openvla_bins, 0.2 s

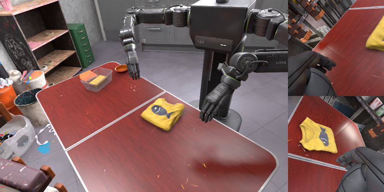R -39 -123 975, 10 79 60, 16 59 -79, 81, tips 13 -11 103, 18 89 104, 3 89 105, -11 90 102, -23 87 86. L 254 59 685, 10 79 60, 87 -36 33, 81, tips 13 11 103, 18 -88 105, 3 -90 105, -11 -90 102, -23 -88 86. Base. Camera 619, -10 -79 -60

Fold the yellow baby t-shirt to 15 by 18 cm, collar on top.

done
